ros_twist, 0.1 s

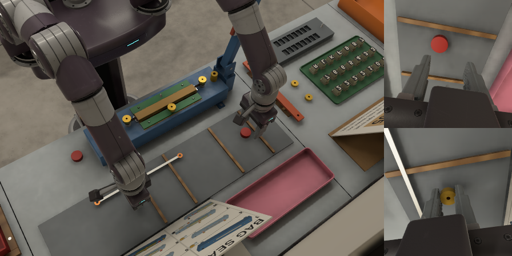R 534 -151 32, -1 0 -100, 100 1 -1, 23. L 540 239 79, 0 0 -100, 100 0 0, 52. Base. Camera 868 -244 973, -40 32 -86, 56 83 5

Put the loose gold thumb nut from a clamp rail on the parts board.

right_twist: {linear: {x: 0.001, y: -0.006, z: -0.029}, angular: {x: 0.00, y: 0.00, z: 0.00}}
right_gripper: {position: 0.000}
left_twist: {linear: {x: 0.000, y: 0.000, z: 0.000}, angular: {x: 0.00, y: 0.00, z: 0.00}}
left_gripper: {position: 0.052}
cmd_vel: {linear: {x: 0.000, y: 0.000}, angular: {z: 0.00}}
